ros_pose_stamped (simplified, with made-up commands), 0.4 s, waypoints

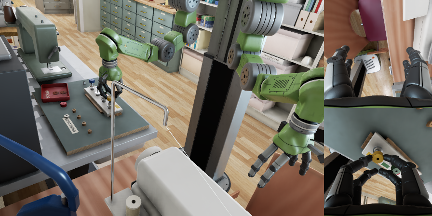R 456 -172 101, -11 -9 -99, 63 -78 0, 21, tips 18 -18 147, 18 19 147, -18 9 143, -18 -8 144. L 332 527 181, 0 0 -100, 96 -28 0, 126, tips 18 74 147, 18 -74 147, -18 -74 147, -18 74 147. Base. Camera 904 660 625, -58 -63 -52, -78 61 12
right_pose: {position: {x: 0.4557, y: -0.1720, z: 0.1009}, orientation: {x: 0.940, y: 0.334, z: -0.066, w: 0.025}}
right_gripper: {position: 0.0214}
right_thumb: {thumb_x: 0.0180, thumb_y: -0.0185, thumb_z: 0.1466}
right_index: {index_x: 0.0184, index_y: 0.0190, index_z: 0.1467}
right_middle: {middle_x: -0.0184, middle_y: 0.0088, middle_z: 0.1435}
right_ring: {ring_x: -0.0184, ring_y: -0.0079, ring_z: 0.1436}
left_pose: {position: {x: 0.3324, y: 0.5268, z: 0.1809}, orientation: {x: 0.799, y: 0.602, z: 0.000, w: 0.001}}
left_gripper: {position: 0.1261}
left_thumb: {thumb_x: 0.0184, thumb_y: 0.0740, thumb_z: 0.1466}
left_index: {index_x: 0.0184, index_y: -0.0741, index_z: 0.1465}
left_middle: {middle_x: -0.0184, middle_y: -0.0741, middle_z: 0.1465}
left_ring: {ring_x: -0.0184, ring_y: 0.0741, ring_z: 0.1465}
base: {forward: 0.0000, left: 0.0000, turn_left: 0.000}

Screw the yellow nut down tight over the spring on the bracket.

right_pose: {position: {x: 0.4606, y: -0.1760, z: 0.1024}, orientation: {x: 0.873, y: 0.483, z: -0.062, w: 0.035}}
right_gripper: {position: 0.0272}
right_thumb: {thumb_x: 0.0181, thumb_y: -0.0218, thumb_z: 0.1469}
right_index: {index_x: 0.0184, index_y: 0.0222, index_z: 0.1469}
right_middle: {middle_x: -0.0184, middle_y: 0.0097, middle_z: 0.1428}
right_ring: {ring_x: -0.0184, ring_y: -0.0088, ring_z: 0.1429}
left_pose: {position: {x: 0.3325, y: 0.5264, z: 0.1810}, orientation: {x: 0.803, y: 0.596, z: -0.003, w: 0.000}}
base: {forward: -0.0001, left: 0.0000, turn_left: 0.000}
